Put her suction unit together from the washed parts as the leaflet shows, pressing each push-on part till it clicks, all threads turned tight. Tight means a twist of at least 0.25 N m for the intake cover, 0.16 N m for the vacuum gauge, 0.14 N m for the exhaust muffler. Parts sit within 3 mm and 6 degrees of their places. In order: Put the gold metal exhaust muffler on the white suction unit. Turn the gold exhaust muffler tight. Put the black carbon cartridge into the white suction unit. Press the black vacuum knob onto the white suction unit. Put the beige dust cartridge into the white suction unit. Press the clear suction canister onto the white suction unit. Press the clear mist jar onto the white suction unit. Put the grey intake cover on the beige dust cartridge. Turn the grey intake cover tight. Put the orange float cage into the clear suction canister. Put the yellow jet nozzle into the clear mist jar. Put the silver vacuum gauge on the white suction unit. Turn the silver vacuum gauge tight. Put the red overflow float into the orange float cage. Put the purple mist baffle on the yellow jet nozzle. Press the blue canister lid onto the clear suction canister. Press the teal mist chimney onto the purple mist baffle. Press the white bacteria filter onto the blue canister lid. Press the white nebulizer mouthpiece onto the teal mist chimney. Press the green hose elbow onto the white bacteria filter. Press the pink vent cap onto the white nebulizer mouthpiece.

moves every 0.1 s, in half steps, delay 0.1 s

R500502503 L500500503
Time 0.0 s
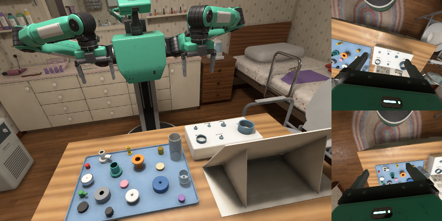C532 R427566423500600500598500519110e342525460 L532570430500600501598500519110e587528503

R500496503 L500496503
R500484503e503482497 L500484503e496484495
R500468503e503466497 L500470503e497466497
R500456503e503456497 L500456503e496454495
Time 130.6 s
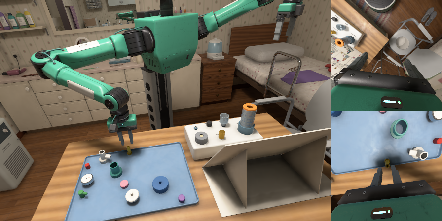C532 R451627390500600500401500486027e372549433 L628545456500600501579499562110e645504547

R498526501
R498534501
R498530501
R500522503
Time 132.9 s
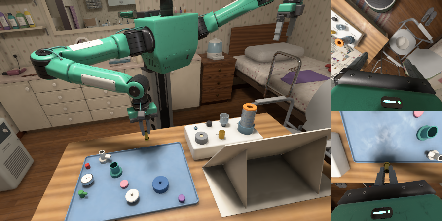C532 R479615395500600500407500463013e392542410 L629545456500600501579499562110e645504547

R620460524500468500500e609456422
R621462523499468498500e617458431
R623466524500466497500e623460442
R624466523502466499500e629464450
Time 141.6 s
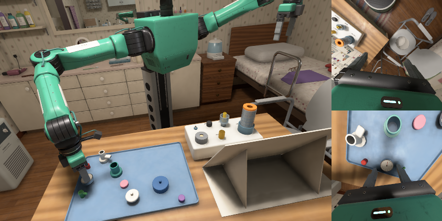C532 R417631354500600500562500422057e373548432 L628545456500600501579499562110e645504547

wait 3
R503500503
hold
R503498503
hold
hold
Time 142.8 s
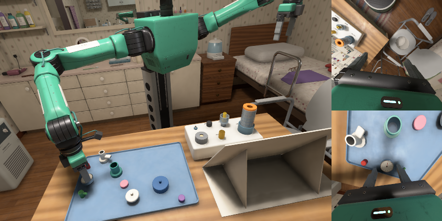C532 R417633355500600500562500422057e373547431 L628545456500600501579499562110e645504547

R501536502
R501532502
R501522502
R500512503
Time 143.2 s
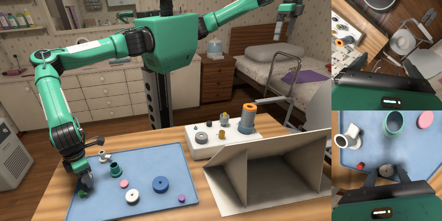C532 R417640354500600500562500422057e375547429 L628545456500600501579499562110e645504547

hold
hold
R500498503500500500480
hold
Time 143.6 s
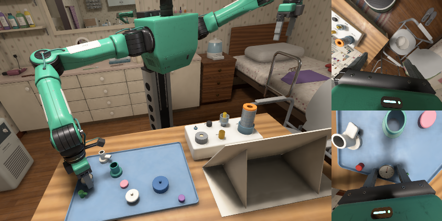C532 R417640354500600500562500422049e375547429 L628545456500600501579499562110e645504547

hold
R501500502
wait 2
R500492503
R503482503
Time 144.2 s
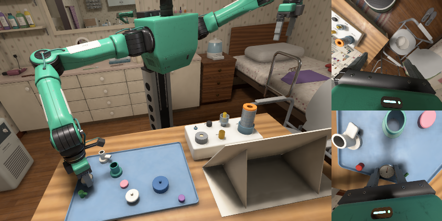C532 R417639354500600500562500422043e375547429 L628545456500600501579499562110e645504547

R513458507500498500500
R531438516500494500500
R562430532500488500500
R592434544500486500500e503506500
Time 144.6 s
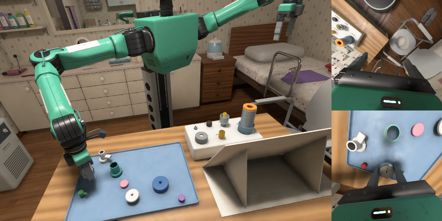C532 R424628358500600500566500425043e373547432 L628545456500600501579499562110e645504547

R610444553500482500500
R616454555500480500500
R621464557502480499500
R623470560502478499500
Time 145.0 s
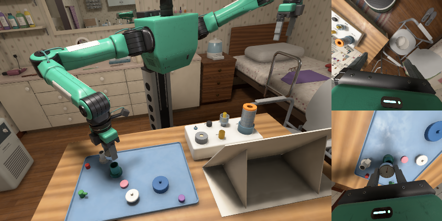C532 R448617369500600499575500434043e377546427 L628545456500600501579499562110e645504547

R623474560502476499500
R625476559502476499500
R626480560502478499500
R623484560500478500500e580472427
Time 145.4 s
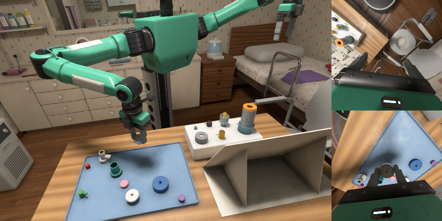C532 R475612382500600500586500448043e388543414 L628545456500600501579499562110e645504547

R623486560500478500500e592468426
R625488559500478497500e604468429
R623492560502478499500e615474433
R623494560500480500500e622476438
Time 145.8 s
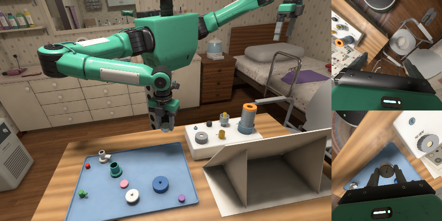C532 R501610394500600500593500463043e410537399 L629545456500600501579499562110e645504547

R619500558500482500500e624480446
R610504553500486497500e617486460
R586510543500490497500
R559516532500492497500
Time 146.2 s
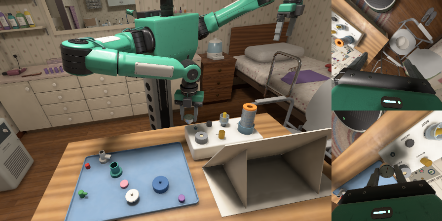C532 R524610405500600500596500473043e434534390 L629545456500600501579499562110e644504547

R531520516
R509518505
R498512501500500500500
hold
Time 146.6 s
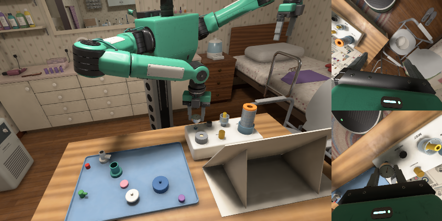C532 R528614407500600500597500475043e439535389 L629545456500600501579499562110e644504547

hold
hold
hold
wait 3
R498502501
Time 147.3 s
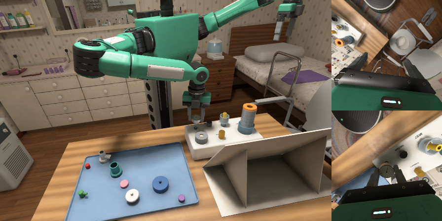C532 R528614407500600500597500475043e440535389 L629545456500600501579500562110e644504547

hold
hold
R498500501
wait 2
R498508501
R498516501
R498524501
R498526501
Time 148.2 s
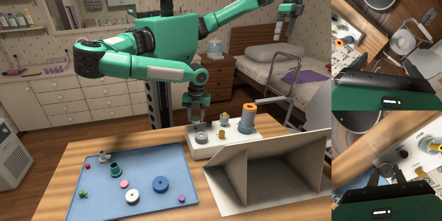C532 R528616407500600500597500475043e440537389 L629545456500600501579500562110e644504547

R498526501
R498520501500508500500
R500510503500550500500e507502499
R498508501500594500500e504498499
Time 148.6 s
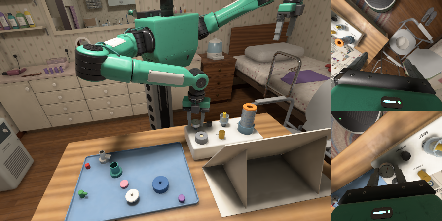C532 R528620407500600500595500469043e440538388 L629545456500600501579500562110e644504547

R498506501500616500500
R498506501498620501500
R498506501498620501500e503506500
R498506501500620500500
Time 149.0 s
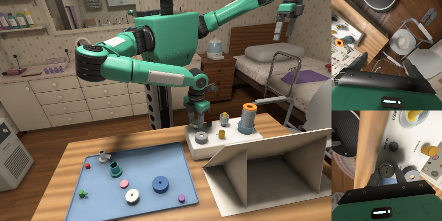C532 R528620407500600500541500409043e440539388 L629545456500600501579500562110e645504547

R498504501500622500500
R498504501500622500500e502502499
R498504501500622500500
R498502501501622502500e504498499
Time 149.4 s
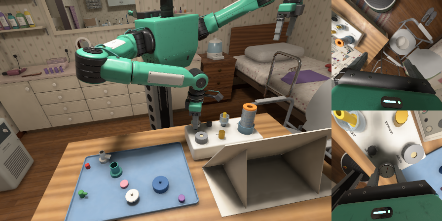C532 R528620407501600500455500411043e440540388 L629544456500600501579500562110e645503547

R498502501501620502500
R498502501500620500500
R498502501500620500500e500506500 Le497500497
R498500501500620500500
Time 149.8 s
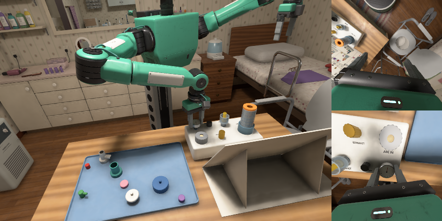C532 R528620407500600500402500480043e439541388 L629545456500600501579500562110e645503547

R498500501500620500500
R498500501500616500500e503500500
R498500501501590502500
R498500501501556502500
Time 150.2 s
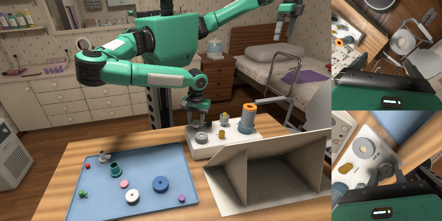C532 R528620407501600500420501560043e439542389 L629545456500600501579500562110e644503547

R498500501500528500500
hold
hold
R498500501500500500510
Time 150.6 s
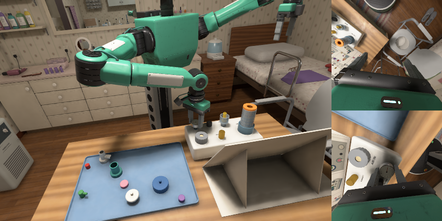C532 R528620407501600500432500574043e439542389 L629545456500600501579500562110e644503547

hold
hold
hold
R500500503500492500500
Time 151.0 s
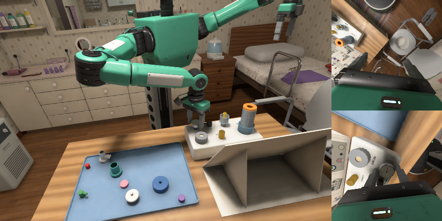C532 R527620407501600500432500574053e439542389 L629545456500600501579500562110e644503547

R500500503500450500500
R500502503500406500500e507494499
R498502501500384500500
R500500500500380500500e507492499
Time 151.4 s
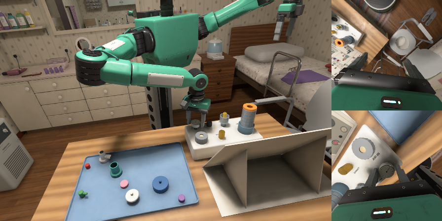C532 R528620407500600500403500525053e439542388 L629545456500600501579500562110e644504547

R498500501500380500500
R500502503499380498500e504490499
R500502503499380498500
R500502503500380500500
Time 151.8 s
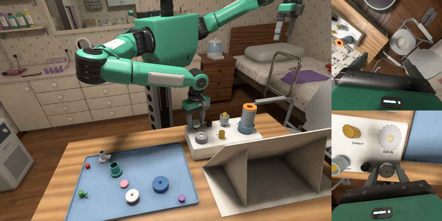C532 R528620407500600500420500441053e440540388 L629544456500600501579500562110e644503547

R500502503500380500500e504494499
R501500502502380499500
R498500501500380500500
R497502503499380498500e503492500
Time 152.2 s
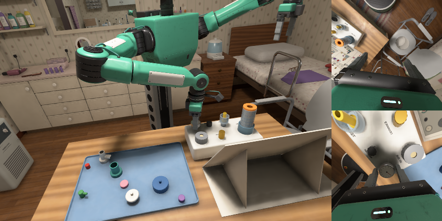C532 R528620407500600500496500400053e440540388 L629545456500600501579500562110e645503547

R500502503500380497500
R500500503500380500500
R498500501500380500500
R498500501500380500500e506494501
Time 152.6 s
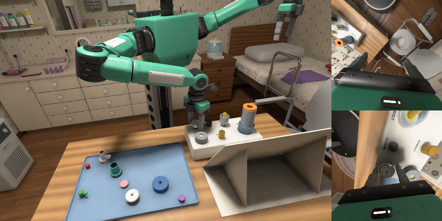C532 R528620407500600500575500434053e440539388 L629545456500600501579500562110e645503547

R498502501500380500500
R500500503500380500500e504492499
R500500503500382500500
R498502501500382500500e504492499
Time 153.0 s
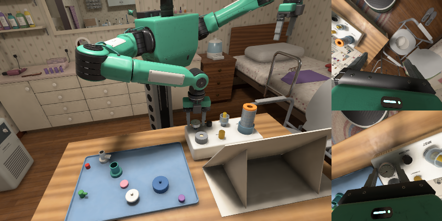C532 R528620407500600500599500516053e441538388 L629544456500600501579500562110e644503547

R498502501500380500500
R500500500500380500500
R498502501500380500500e506490501
R498502501500386500485
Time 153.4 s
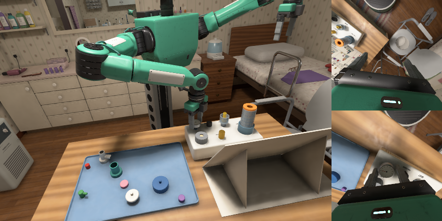C532 R528620407500600500550500587053e441537388 L629545456500600501579500562110e644504547

R500500503500428500500
hold
hold
R500500503500508500494
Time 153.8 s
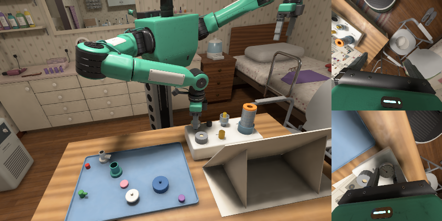C532 R528620407500600500520500598043e441536388 L629545456500600501579499562110e644504547

R500500503500548500500
R500500503500592500500
R500500503500612500500e502502499
R500500503500614500500
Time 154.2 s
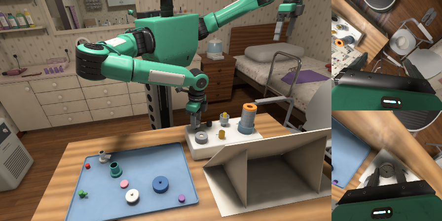C532 R528620407500600500569500573043e441537388 L629545456500600501579499562110e644504547

R500500503500616500500e500500500
R498500501500618500500
R498500501500616500500e503500500
R498500501500618500500
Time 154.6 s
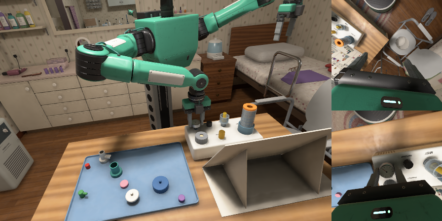C532 R528620407500600500600500495043e440538388 L629545456500600501579500562110e644504547

R500500503500618500500
R498500501500616500500e503502500
R498500501500616500500
R498500501500616500500
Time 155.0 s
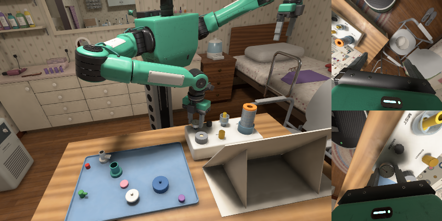C532 R528620407500600500561500421043e440539388 L629545456500600501579500562110e644504547

R498500501500616500500e503502500
R498500501501618502500
R498500501501618502500
R498500501501616502500e504498499
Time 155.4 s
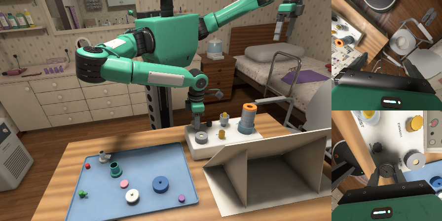C532 R528620407500600500480500402043e440540388 L629545456500600501579500562110e644504547

R498500501500616500500
R500500503500618500500
R498500501500618500500
R498500501500616500500e503502500
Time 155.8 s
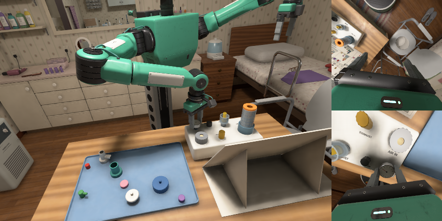C532 R528620407500600500412500452043e439542388 L629545456500600501579500562110e645503547

R500500503500616500500
R500498503500618500500
R500498503500616500500e502502499
R500498503500612500500 Le499502493
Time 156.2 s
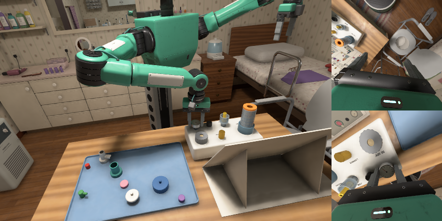C532 R528621407500600500406501535043e439542388 L629545456500600501579499562110e645503547

R500498503501588502500e504500499
R498498501501558502510
R500498503500528500500
hold
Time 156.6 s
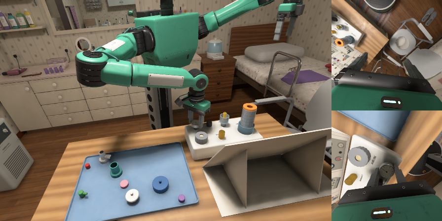C532 R528620407500600500432500573053e439543388 L629545456500600501579500562110e645503547

R498502501
R498504501501492502500
R498502501500450500500
R498500501500406500500e504490499 Le496500495
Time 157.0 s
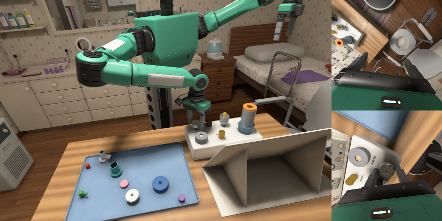C532 R528620407500600500422500563053e439543388 L629545456500600501579500562110e645503547

R498500501500384500500
R500500503500380500500
R500502503500380500500e504492499
R498502501500380500500
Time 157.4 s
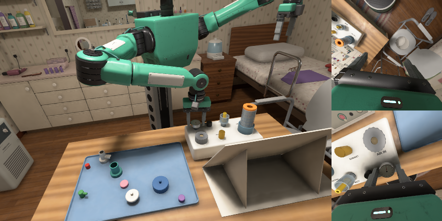C532 R528620407500600500402500481053e440541388 L629545456500600501579500562110e644504547

R498500501502380499500e503492500
R500500503502378499500
R500502503499380498500e504490499
R500502503499380498500
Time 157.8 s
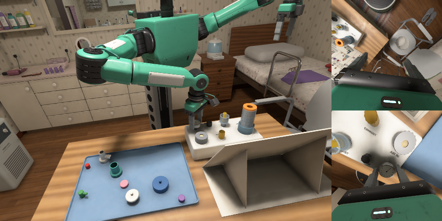C532 R528620407500600500453500412053e440540388 L629544456500600501579500562110e644504547

R498500501500380500500
R498502501500380500500e503496500
R500500500502380499500
R500500503502380499500e503492500
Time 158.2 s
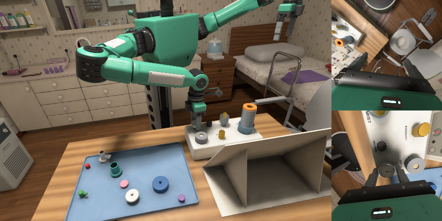C532 R528620407500600500539500408053e440539388 L629545456500600501579500562110e644504547

R498500501500380500500
R498502501499378498500
R500502503500380500500e504496499
R500500503500380500500
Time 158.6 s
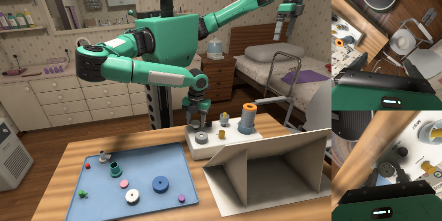C532 R527620407500600500596500472053e440539388 L629545456500600501579500562110e644504547

R501500502500380500500e504490499
R498502501500380500500
R498502501500380500500e504492499
R498502501500380500500
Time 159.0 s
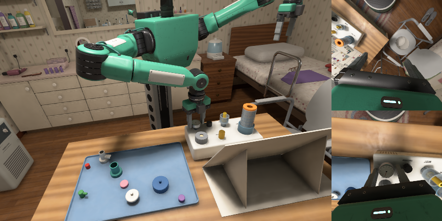C532 R528620407500600500582500557053e441537388 L629545456500600501579500562110e644504547

R498502501500380500500
R498502501500388500500e502492499
R498500501500428500500
hold
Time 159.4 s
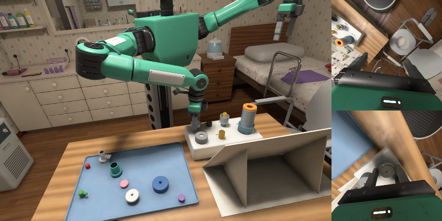C532 R528620407500600500522500598053e441536388 L629544456500600501579500562110e645503547

R500502503500496500500
hold
hold
R498500501500500500485
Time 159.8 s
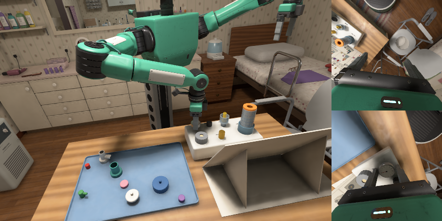C532 R528620407500600500520500598053e441536388 L629545456500600501579500562110e645503547

hold
hold
hold
R498502501500508500500
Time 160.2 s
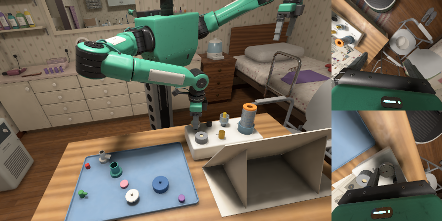C532 R528620407500600500519500598043e441536388 L629545456500600501579500562110e645503547

R498502501500548500494
R498502501500592500500
R498502501500614500500e500500500
R500502503500616500500
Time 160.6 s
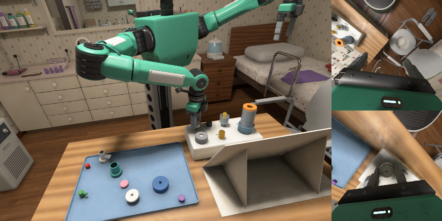C532 R528620407500600500569500573043e441537388 L629545456500600501579500562110e645503547

R500502503498616501500
R500502503500616500500e503504500
R500502503500616500500
R500502503500616500500
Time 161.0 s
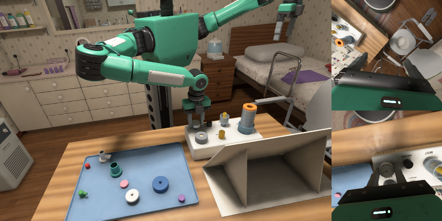C532 R528620407500600500600500496043e440538388 L629545456500600501579499562110e644504547

R500502503500618500500e502498499
R500502503500616500500
R500502503501616502500
R500502503501618502500e503504500
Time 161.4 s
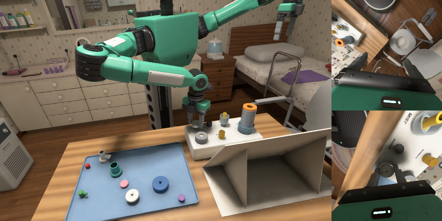C532 R527620407500600500562500421043e440539388 L629545456500600501579499562110e645503547

R500502503501618502500
R500502503500616500500
R500502503500616500500e502500499
R500502503500616500500
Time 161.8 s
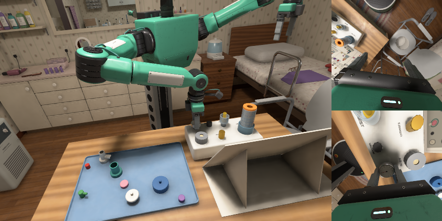C532 R527620407500600500480500402043e440540388 L629544456500600501579499562110e644504547

R500502503500616500500
R500502503500616500500e503506500
R498502501500616500500
R498502501500616500500
